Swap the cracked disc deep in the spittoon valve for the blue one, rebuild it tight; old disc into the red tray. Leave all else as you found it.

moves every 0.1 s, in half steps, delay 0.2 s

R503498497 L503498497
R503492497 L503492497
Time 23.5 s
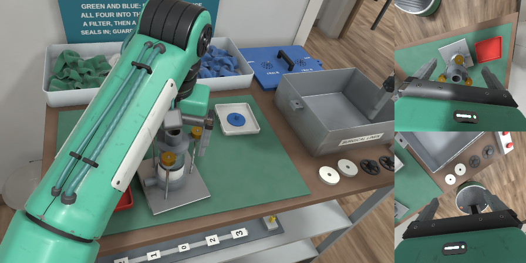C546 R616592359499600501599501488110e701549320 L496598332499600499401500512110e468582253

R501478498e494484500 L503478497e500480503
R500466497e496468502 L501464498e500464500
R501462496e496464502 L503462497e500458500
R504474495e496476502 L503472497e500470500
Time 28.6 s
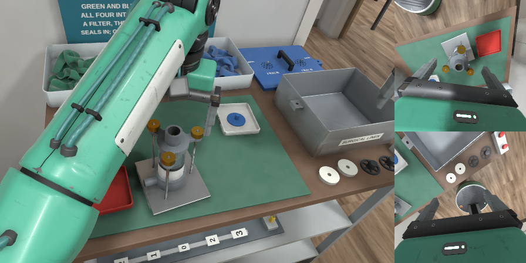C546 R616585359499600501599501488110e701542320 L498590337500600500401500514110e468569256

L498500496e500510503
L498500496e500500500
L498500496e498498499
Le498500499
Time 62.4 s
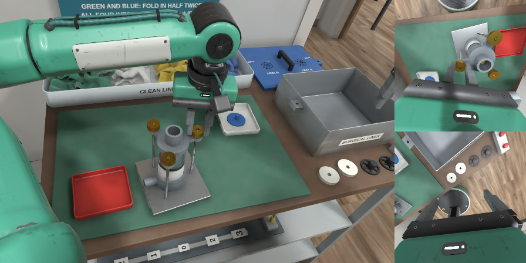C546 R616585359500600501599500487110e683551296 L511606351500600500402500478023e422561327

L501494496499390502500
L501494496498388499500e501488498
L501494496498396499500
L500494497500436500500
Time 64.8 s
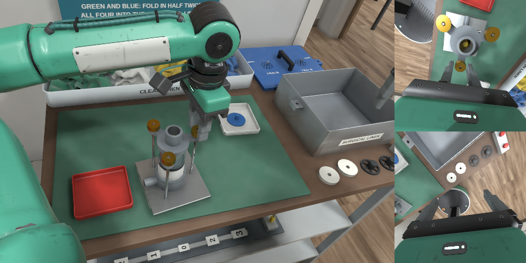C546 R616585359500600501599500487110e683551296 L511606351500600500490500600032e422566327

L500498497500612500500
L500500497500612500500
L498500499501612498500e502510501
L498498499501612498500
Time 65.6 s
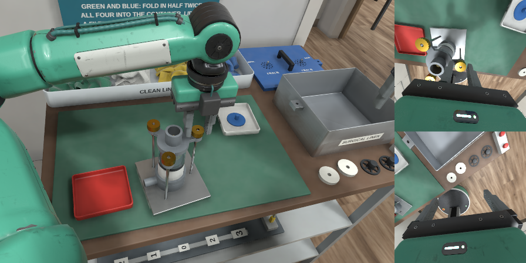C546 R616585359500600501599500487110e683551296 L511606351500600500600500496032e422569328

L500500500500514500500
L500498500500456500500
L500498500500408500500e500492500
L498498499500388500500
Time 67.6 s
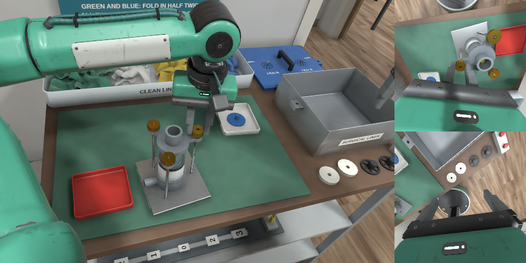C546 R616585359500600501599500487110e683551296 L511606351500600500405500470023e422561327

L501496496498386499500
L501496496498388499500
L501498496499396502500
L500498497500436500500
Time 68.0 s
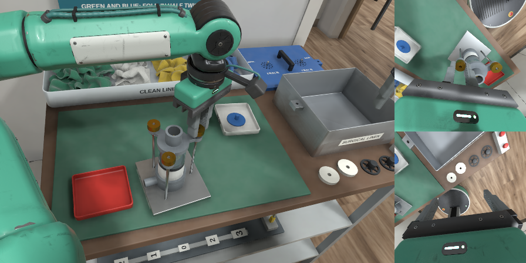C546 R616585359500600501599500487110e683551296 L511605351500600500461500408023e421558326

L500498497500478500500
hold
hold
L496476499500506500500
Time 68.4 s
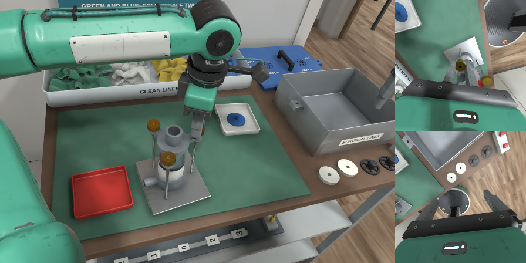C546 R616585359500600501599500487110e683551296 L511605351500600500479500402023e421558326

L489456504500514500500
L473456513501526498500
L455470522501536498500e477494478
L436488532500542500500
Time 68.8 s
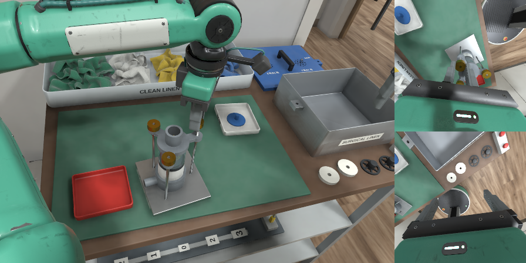C546 R616585359500600501599500487110e683551296 L508599353500600500468500405023e420556324

L425508538500548500500
L419526541502552501500
L418532543502554501500
L421538543502554501500
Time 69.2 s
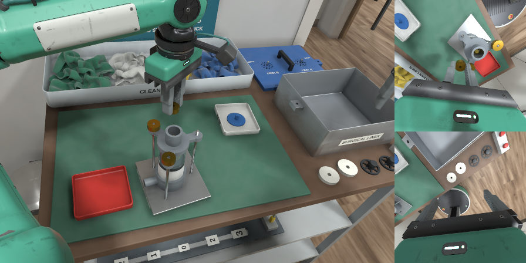C546 R616585359500600501599500487110e683551296 L493600361500600500437500422023e411560317

L421542543502556501500
L422546541503556500500e475518471
L423550540503556500500
L426552539502554501500
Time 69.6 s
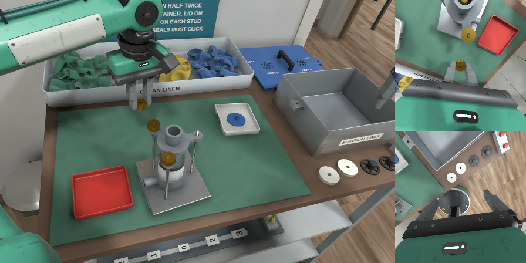C546 R616585359500600501599500487110e683551296 L475610371500600500411500455023e405565310

L430556538502554501500
L432560536502556501500
L436564534502556501500
L441570531502554501500
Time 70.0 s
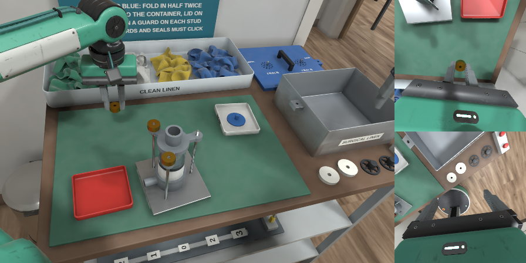C546 R616585359500600501599500487110e683551297 L459622380500600500400500495023e401570306

L448572526503552500500e500518500
L467562517503544500500e503512505
L482552508502532501500
L496536502502516501500
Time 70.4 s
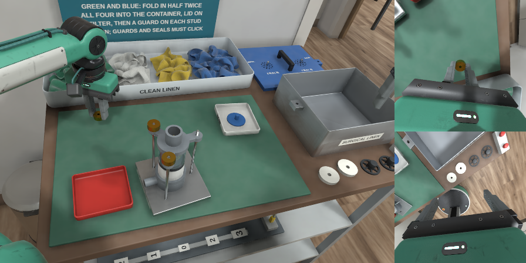C546 R616585359500600501599500487110e683551296 L448638386500600500405500533023e401574305

L500524497
L501510498
L501502498500500500500
hold
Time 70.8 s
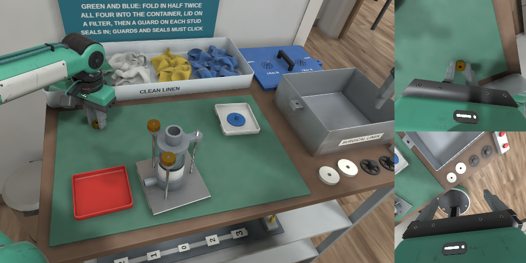C546 R616585359500600501599500487110e683551296 L447645386500600500408500539023e401576305

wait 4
L501496498
hold
L503496497
hold
L501496498500500500512
hold
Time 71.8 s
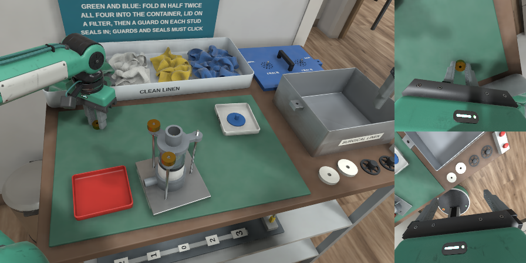C546 R616585359500600501599500487110e683551297 L448645386500600500408500539023e401576305

hold
hold
L503494497500504500500
L505474494500520500500
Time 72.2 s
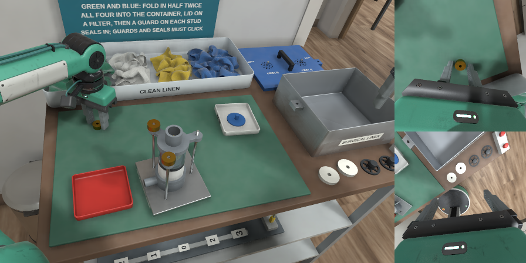C546 R616585359500600501599500487110e683551297 L448644386500600500408500540035e401576305

L509450489502542501500
L521438481502570501500
L534436473500594500500e499482502
L540436469500606500500e502480501
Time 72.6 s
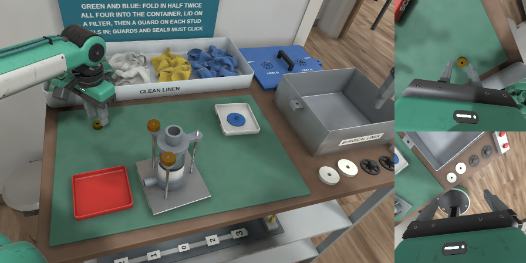C546 R616585359500600501599500487110e683551297 L450636384500600500425499566035e401574304

L544438464502606501500e500484500
L546444463502604501500e502484501
L547444461500606500500
L548446460500604500500
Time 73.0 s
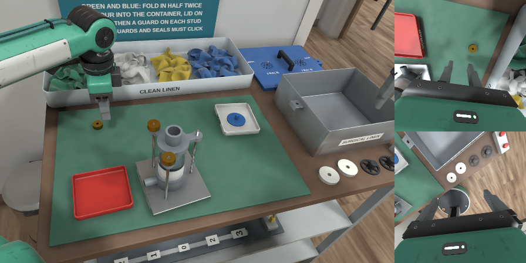C546 R616585359500600501599500487110e683551296 L460621376500600501505499600035e400570304

L550448461500604500500
L551450459500604500500e509484513
L551450457500606500500e511482515
L549452458500606500500e511482515
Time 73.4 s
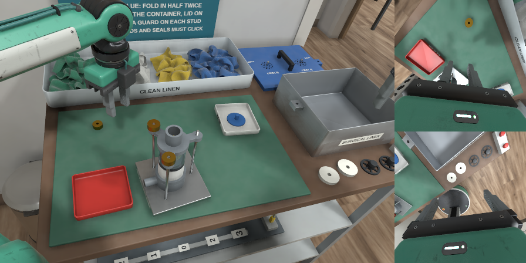C546 R616585359500600501599500487110e683551297 L469611369500600500568500573035e401567305

L552456458500606500500
L554458456500604500500
L551462457500600500500
L547474461500590500500
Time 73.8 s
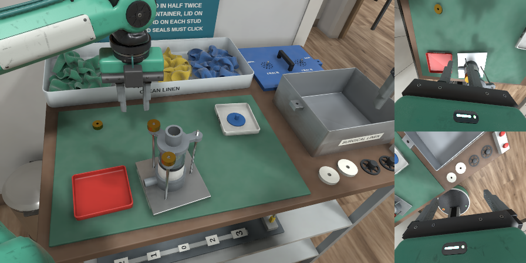C546 R616585359500600501599500487110e683551297 L481602360500600500600500502035e404564309

L539488467501574498500e513494516
L523496480500542500500
L507498492500514500500
hold
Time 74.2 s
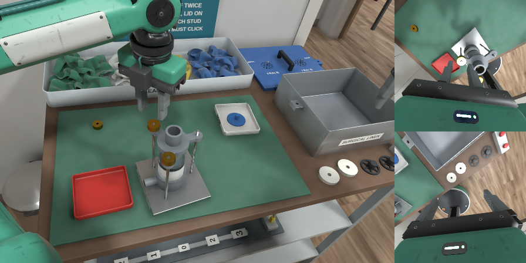C546 R616585359500600501599500487110e683550297 L489598353499600500587501450035e407562312

hold
hold
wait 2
L500500497
hold
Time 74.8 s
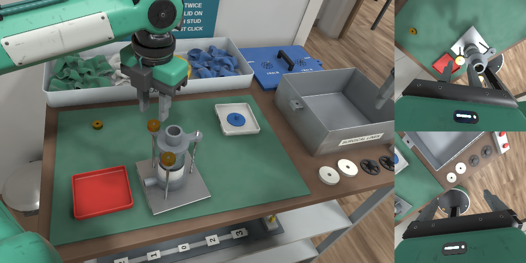C546 R616585359500600501599500487110e683551297 L489598353500600500586500449035e407563312

hold
hold
L498514499500528500500
L498528499500550500500
L498528499500538500500
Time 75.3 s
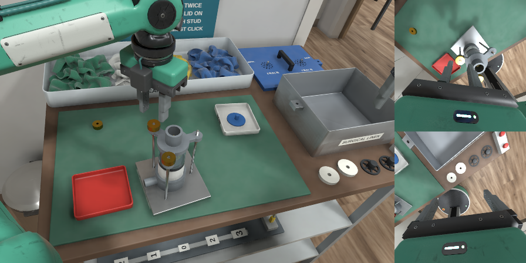C546 R616585359500600501599500487110e683551297 L489599353500600500585500447035e407563312

L501520498
L501518498
L500514497500500500478
L500508497
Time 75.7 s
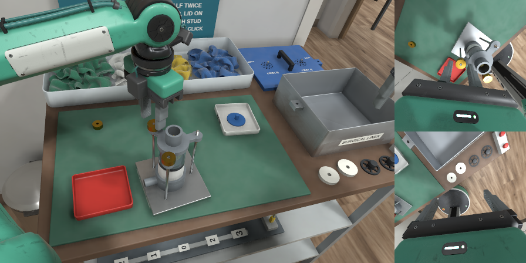C546 R616585359500600501599500487110e683551297 L488605354500600500571500430035e406566312

hold
hold
L500502500500492500500
L500502500500452500500e500494500
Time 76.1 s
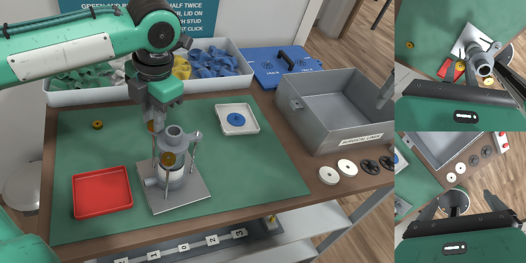C546 R616585359500600501599500487110e683551297 L488606353500600500571500429023e406567312

L498502499500410500500
L498502499500390500500
L498502499499386502500e502492501
L498502499499386502500
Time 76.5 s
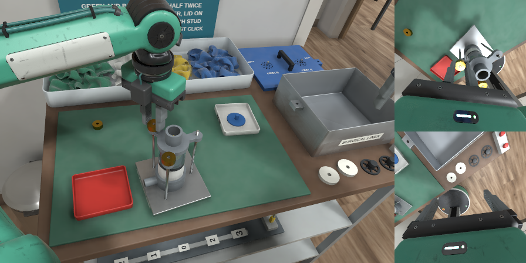C546 R616585359500600501599500487110e683551297 L489606353500600500594500467023e406566311

L498502499499386502500
L498502499497388500500
L498502499497386500500e502494501
L498502499499386502500
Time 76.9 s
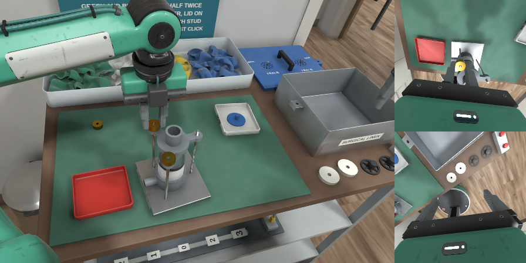C546 R616585359500600501599500487110e683551297 L489606353500600500587500549023e406565311

L498502499499386502500
L498502499499388502500
L498502499497386500500e500492500
L498502499497386500500
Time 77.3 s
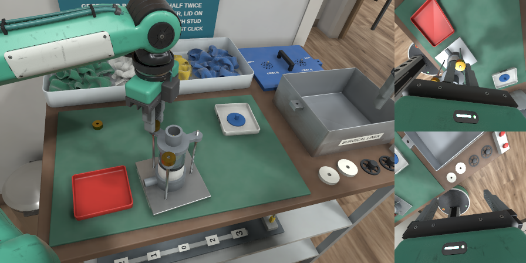C546 R616585359500600501599500487110e683551297 L489606353500600501521499598023e406564311

L497502497497386500500
L497500497497386500500
L497500497497386500500e502494501
L497500497497386500500
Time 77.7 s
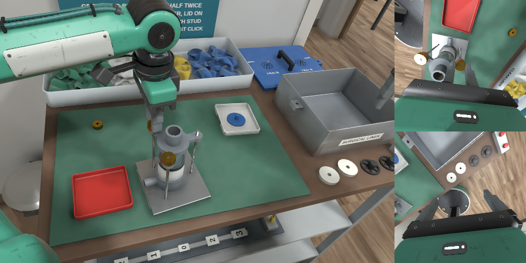C546 R616585359500600501599500487110e683551297 L489606354500600501433500574023e406562311

L498500499497388500500e503492503
L498500499497388500500
L500500497497388500500
L500500497498386499500e501490498
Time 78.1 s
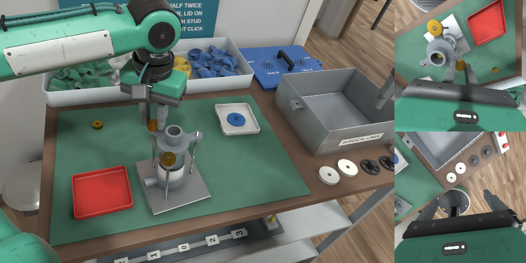C546 R616585359500600501599500487110e683551297 L489606354500600500400500509023e406561310

L500500497498386499500
L500500497497388500500
L500500497497388500500
L500500497499388502500e502490501
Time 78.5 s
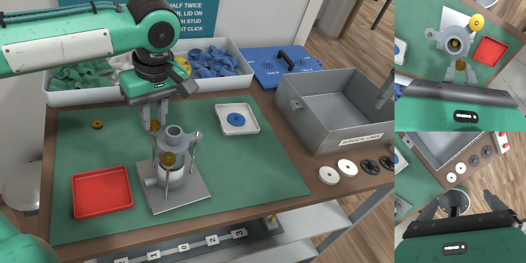C546 R616585359500600501599500487110e683551297 L488606354500600500427500431023e406559310

L500500497499398502500
L500500497499436502500
hold
hold
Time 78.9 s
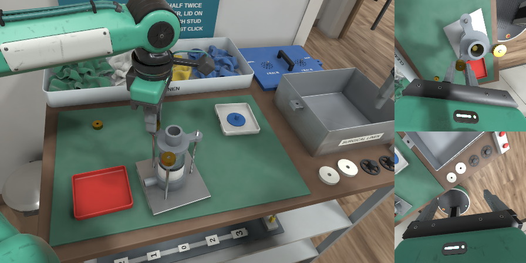C546 R616585359500600501599500487110e683551297 L488606353500600500496500400023e406558310

L500500497500500500500
hold
L500500497500500500510
L500498497500502500509
L500496497500512500500
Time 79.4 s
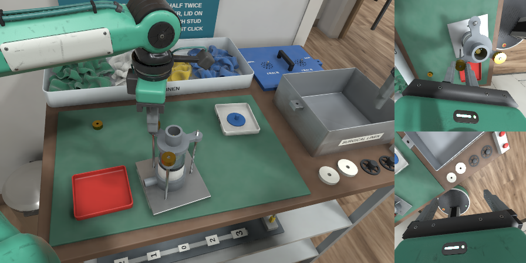C546 R616585359500600501599500487110e683551297 L488606353500600500501500400032e406558310

L501496498500550500500
L501498498500590500500
L501498498501606498500e500506503
L498498499503612500500
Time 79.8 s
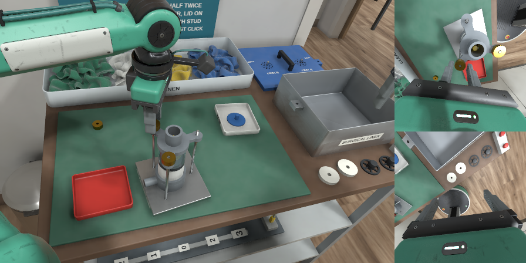C546 R616585359500600501599500487110e683551297 L488606353500600500466500406032e406559310

L500498497502612501500
L500500497500610500500e502506504
L501500498500612500500
L501498498503610500500
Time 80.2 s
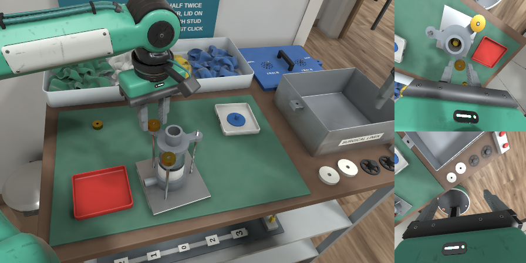C546 R616585359500600501599500487110e683551296 L488606354500600500404500473032e406560310

L501498498503610500500e500504503
L500500497500612500500
L500500497500612500500
L500500497503612500500e503504503
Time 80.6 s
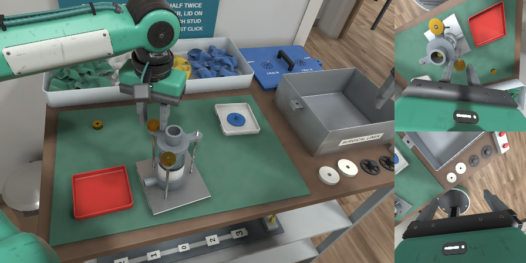C546 R616585359500600501599500487110e683550297 L488606354500600500411500545032e406561311

L500498497503610500500
L501498498502612501500
L501498498502612501500e503504505
L500500497501612498500
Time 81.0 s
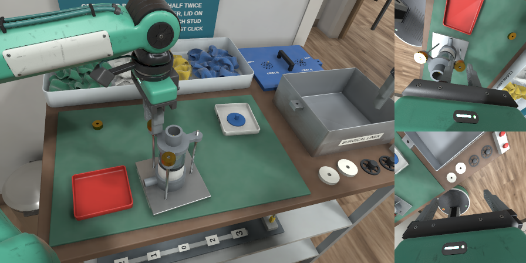C546 R616585359500600501599500487110e683551296 L488606354500600500485500599032e406563311

L500498497501612498500
L500498497502612501500e503504505
L501500498502610501500
L501500498501610498500
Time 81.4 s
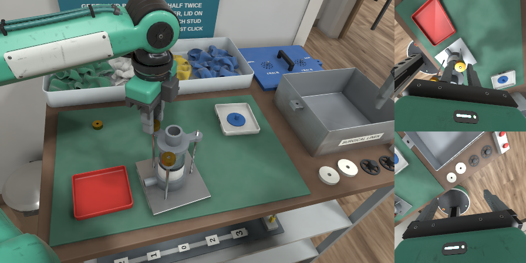C546 R616585359500600501599500487110e683551297 L488606353500600500556500583032e406564311

L501500498501612498500e502502501
L500498497503612500500
L500498497503610500500
L500498497500610500500
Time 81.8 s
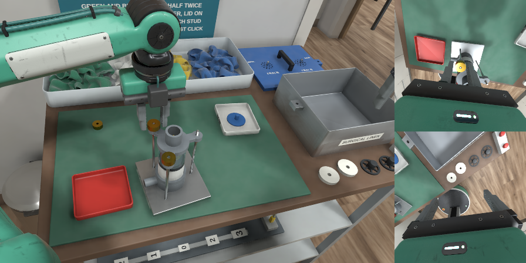C546 R616585359500600501599500487110e683551297 L488607353500600500600500502032e406565311

L500500497500610500500e502506504
L501500498503604500481
L501498498503564500500
L498498499500512500500
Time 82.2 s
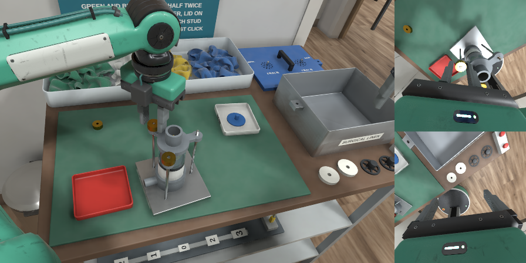C546 R616585359500600501599500487110e683550297 L489607353500600500577500436024e406566311

L498498499500456500500
L498498499499410502500e503492503
L498498499497390500500
L498498499499388502500
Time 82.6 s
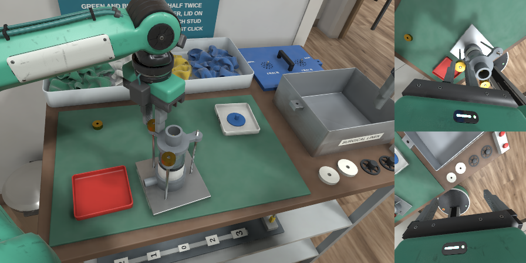C546 R616585359500600501599500487110e683551296 L489607353500600500591500458023e406566311

L498498499499388502500e503492503
L498498499500388500500
L498498499500388500500
L498498499497386500500e502492501
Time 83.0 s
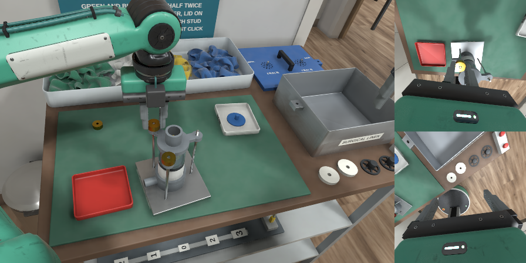C546 R616585359500600501599500487110e683551297 L489607353500600500587500549023e406565311

L498498499497388500500
L498498499499388502500
L498496499499388502500
L498496499499386502500e502490501
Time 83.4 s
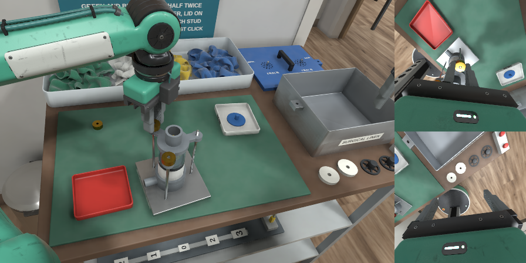C546 R616585359500600501599500487110e683551297 L489607353500600500531500595023e406564311

L498496499499388502500
L498496499497388500500
L498496499497388500500
L498496499497390500500e502492501
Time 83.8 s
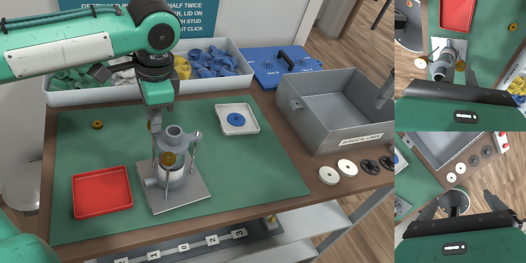C546 R616585359500600501599500487110e683551297 L489607353500600500449500586023e406563311

L498496499497388500500
L498496499500386500500
L498496499500388500500e503488500
L498496499498390499500
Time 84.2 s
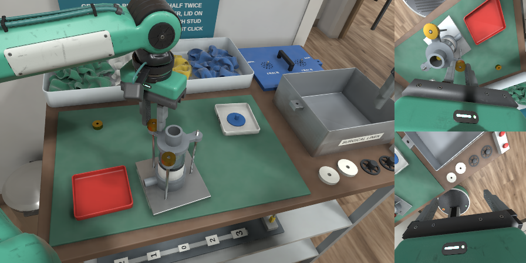C546 R616585359500600501599500487110e683551297 L489607353500600500402500519023e406562311

L498496499497390500500
L498496499497386500500
L498496499500386500500e500492500
L498496499499386502500
